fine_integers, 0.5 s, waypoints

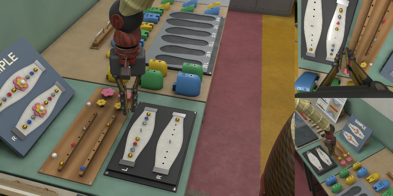R 581 -155 68, 1 0 -100, 96 26 1, 9. Camera 362 523 651, 19 -77 -62, -97 -23 0
58122,-15501,6751,19012,24910,135,908

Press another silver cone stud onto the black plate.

47394,-16036,6437,19046,24959,53,0
